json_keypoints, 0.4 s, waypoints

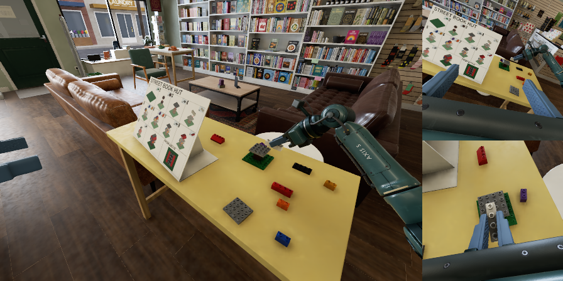R 639 -216 107, 47 52 -72, 74 -67 -1, 14. L 325 306 288, 78 -60 -18, -58 -80 13, 110. Base. Camera 118 2 453, 84 2 -55, 3 -100 0
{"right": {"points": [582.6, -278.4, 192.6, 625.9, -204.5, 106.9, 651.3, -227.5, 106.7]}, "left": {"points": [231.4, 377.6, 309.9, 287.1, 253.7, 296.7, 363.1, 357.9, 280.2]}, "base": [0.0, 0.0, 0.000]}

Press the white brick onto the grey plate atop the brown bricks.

{"right": {"points": [634.5, -258.9, 174.9, 680.9, -187.8, 89.5, 696.3, -200.7, 89.6]}, "left": {"points": [231.5, 377.8, 309.7, 287.2, 253.8, 296.6, 363.2, 358.0, 280.1]}}
